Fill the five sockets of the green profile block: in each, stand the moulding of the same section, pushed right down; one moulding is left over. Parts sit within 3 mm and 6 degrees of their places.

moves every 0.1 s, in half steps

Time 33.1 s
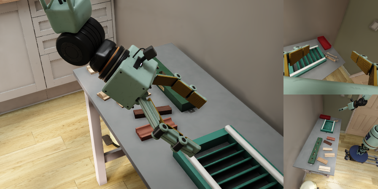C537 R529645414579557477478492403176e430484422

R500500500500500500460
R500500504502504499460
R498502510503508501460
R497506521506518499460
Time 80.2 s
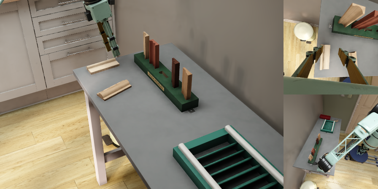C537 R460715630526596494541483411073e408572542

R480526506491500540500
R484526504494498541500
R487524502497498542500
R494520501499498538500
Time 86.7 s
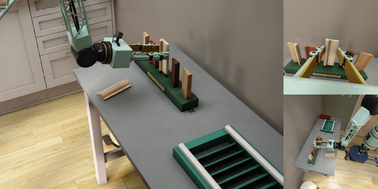C537 R514699592587526543544500410055e427562529

R501504502
R500504500
R500502500
hold
hold
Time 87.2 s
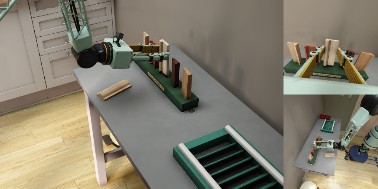C537 R514699592587526543544500410055e427563529

R500502500
R500506500
R500510500
R500510500499500498500
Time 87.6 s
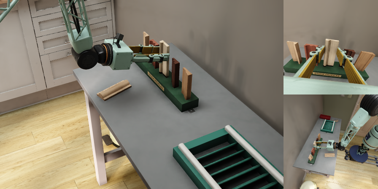C537 R514701592587526543544500410055e427564530

R500510500
R500512500
R500512500
R500512500
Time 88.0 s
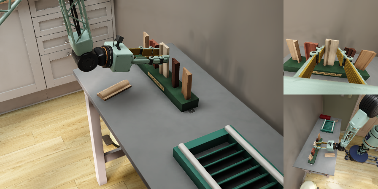C537 R514703592587526543544499410055e428567531

R500512500
R500516500
R500516500
R500516500
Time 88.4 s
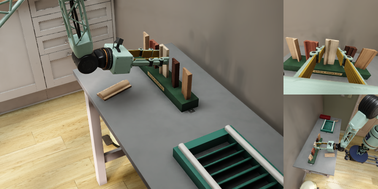C537 R514705592587525543544500410055e428569532

R500516500
R500516500
R502516499
R502516499
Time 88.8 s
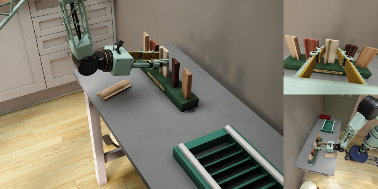C537 R514708592587525543544499410055e428571532

R500516500
R500518500
R500518500
R500516500
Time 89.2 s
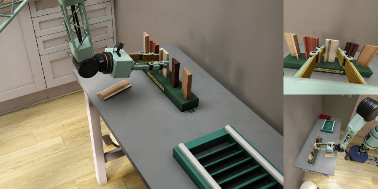C537 R514710592587525543544500410055e429574533

R500516500
hold
hold
R502510499
R502504499499500503512
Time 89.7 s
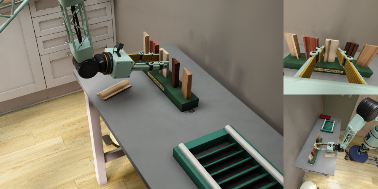C537 R514710592587525543544500410055e429574533

hold
R500502500498500501500
hold
R497498499
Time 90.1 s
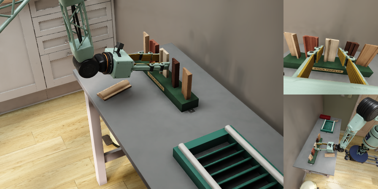C537 R514710592587526543544500410068e429574533

R491498496
R477494489
R456488480
R440480470
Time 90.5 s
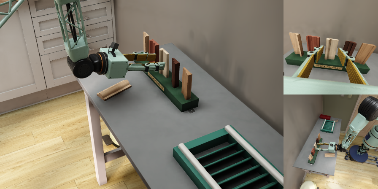C537 R507709589586526543545500411068e426571534

R424468460
R418454459500502500539
R427444463
R443442471
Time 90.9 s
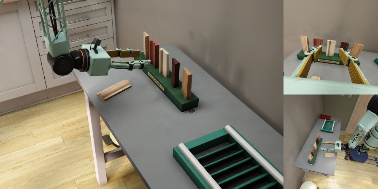C537 R491699581586526544545500411088e415560534

R463454481499502498500
R479468490
R494488496
R499496498
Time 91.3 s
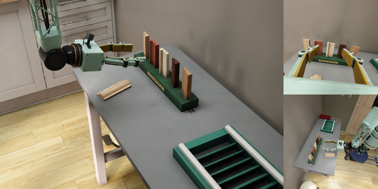C537 R487693579586526543545500411107e410553532

R500500500
hold
hold
hold
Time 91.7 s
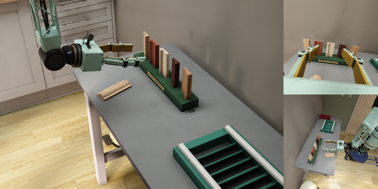C537 R487693579587526543545499410107e410554532

hold
hold
hold
hold
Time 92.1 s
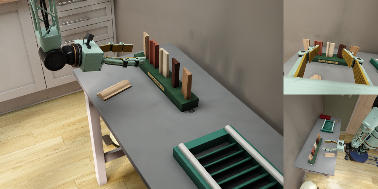C537 R487693579587526543545499410107e410554532

done
